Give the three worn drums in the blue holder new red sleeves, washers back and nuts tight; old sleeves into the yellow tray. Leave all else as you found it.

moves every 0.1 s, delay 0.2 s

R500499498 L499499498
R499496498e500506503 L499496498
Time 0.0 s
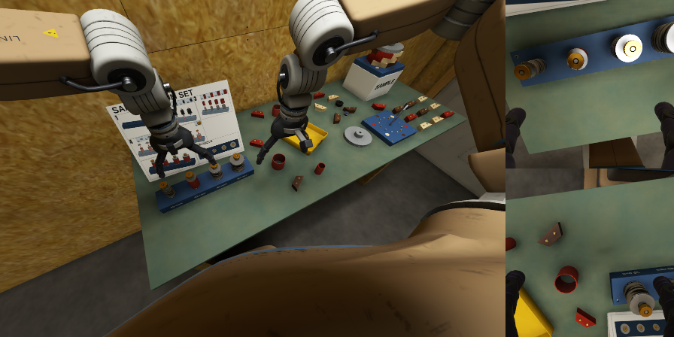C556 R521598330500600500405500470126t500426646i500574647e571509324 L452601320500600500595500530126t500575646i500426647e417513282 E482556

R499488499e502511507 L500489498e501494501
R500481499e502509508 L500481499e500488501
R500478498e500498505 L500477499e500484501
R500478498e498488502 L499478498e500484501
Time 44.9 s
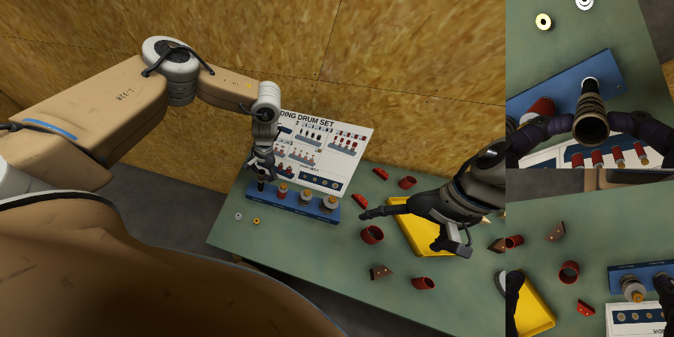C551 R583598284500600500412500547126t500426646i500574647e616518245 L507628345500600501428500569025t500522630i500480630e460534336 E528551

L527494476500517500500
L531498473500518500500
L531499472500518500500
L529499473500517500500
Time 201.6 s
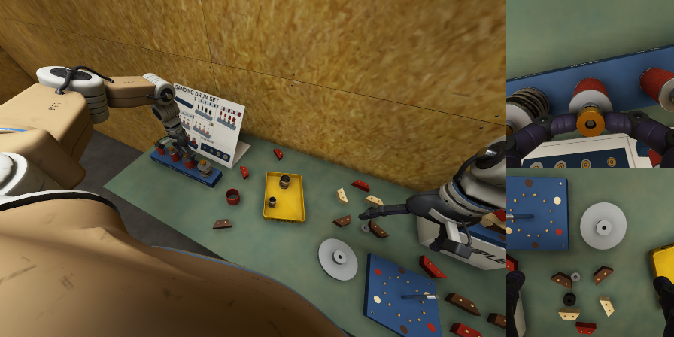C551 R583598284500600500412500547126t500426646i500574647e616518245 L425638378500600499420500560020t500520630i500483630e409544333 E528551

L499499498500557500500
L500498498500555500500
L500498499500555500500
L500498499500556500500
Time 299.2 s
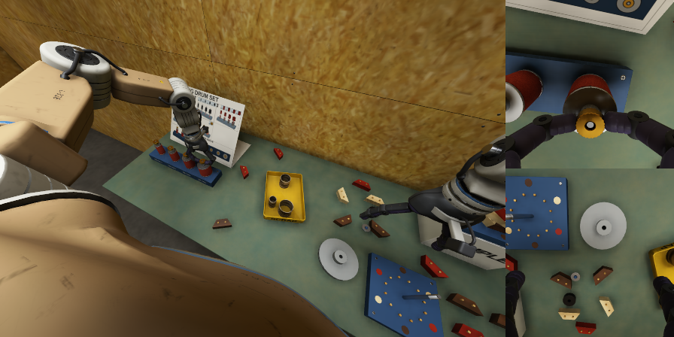C551 R583597284500600500412500547126t500426646i500574647e616517244 L446637368500600500592500460021t500519629i500482630e415535336 E528551

L500499498500452500500t500506500i500495500
L499498499501446500500t500503501i500495500
L499498499501443500500i500497500
L500498498500444500500i500499500
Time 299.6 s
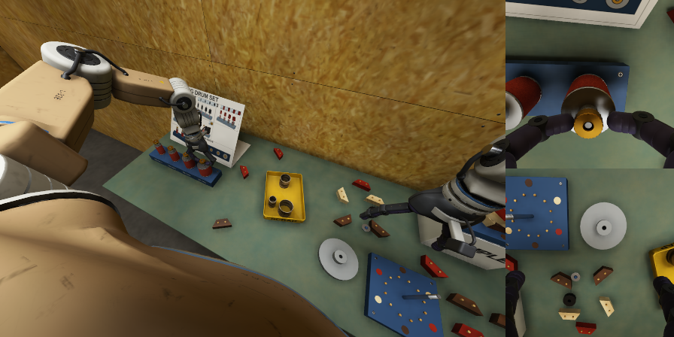C551 R583597284500600500412500547126t500426646i500574647e616517245 L446637368500600499595500470030t500525629i500478631e415536336 E528551

L501498498500443500500
L501499498500444500500
L500499498500445500500
L500498499500445500500
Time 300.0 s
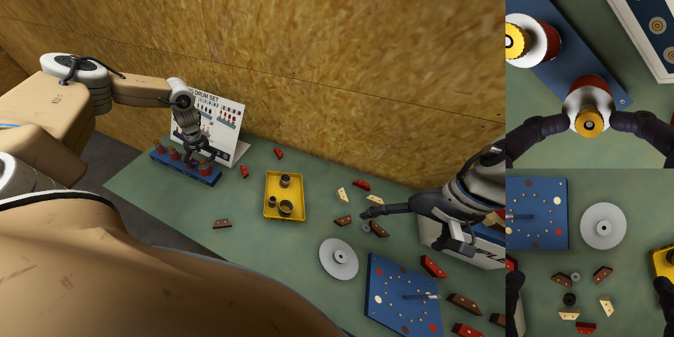C551 R583597284500600500412500547126t500426646i500574647e616517245 L446637368500600500586500551034t500526630i500475631e413540335 E528551

L500498499500445500500
L500498498500445500500
L500498498500444500500e503504502
L501498498500444500500
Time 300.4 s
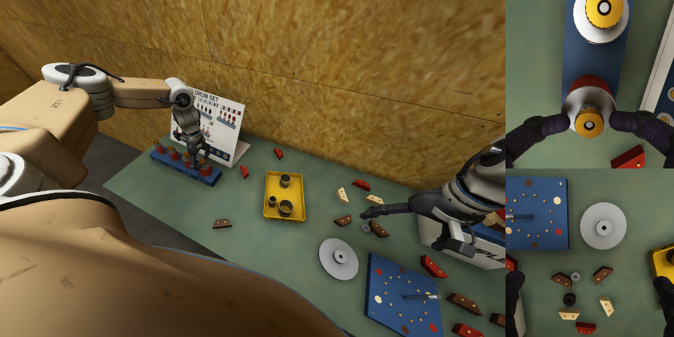C551 R583597284500600500412500547126t500426646i500574647e616517245 L446637368500600500531500595034t500526630i500475631e411543334 E528551

L501498498500445500500
L500499498500445500500
L500499499500444500500
L500498498499444500500
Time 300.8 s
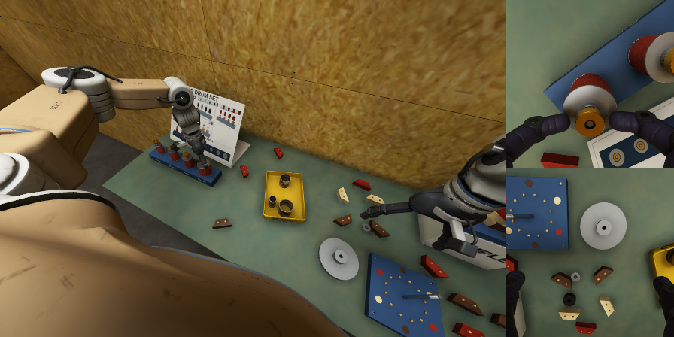C551 R583596284500600500412500547126t500426646i500574647e616517244 L446637368500600500451500587034t500526630i500475631e411544334 E528551

L501498498500445500500
L501498498500444500500e503498501
L500498498500444500500
L500498499500445500500
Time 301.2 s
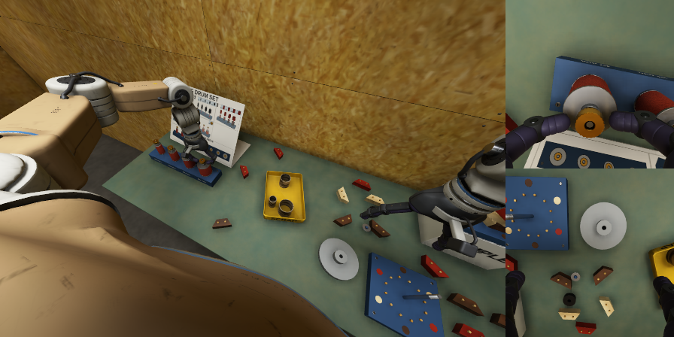C551 R583596284500600500412500547126t500426646i500574647e616517244 L446637368500600500401500513034t500526630i500475631e411547334 E528551

L500499498500445500500e503499501
L501499498500444500500
L501497499500444500500e504501501
L500498498500444500500t500497500i500503500e503501501
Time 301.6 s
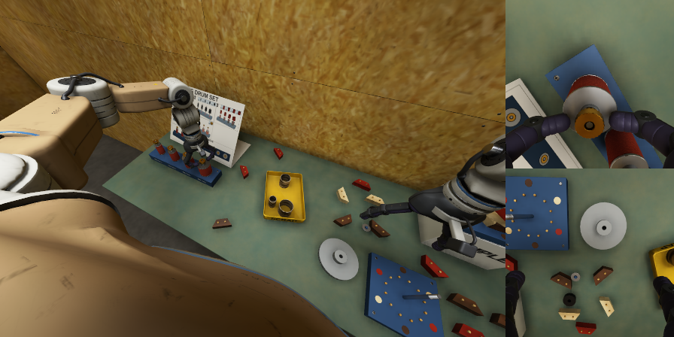C551 R583597284500600500412500547126t500426646i500574647e616517245 L445637368500600500423500436034t500526630i500475631e411547334 E528551

L500498498501445500500t500495500i500505500
L500498498501445500500i500505500
L500498499500460500500t500497500i500505500
L500499498500483500500t500498500i500505500
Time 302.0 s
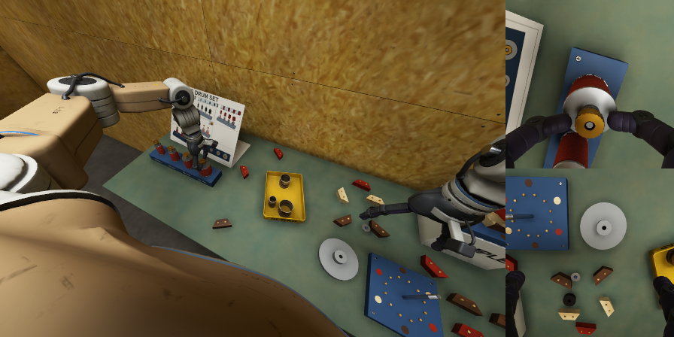C551 R583597284500600500412500547126t500426646i500574647e616517245 L446637368500600500495500400029t500523630i500477631e411548334 E528551

Lt500502500i500505500
Lt500501499i500503499
L501498498500501500500t500498498i500506497
L501498498500517500500t500494497i500510495
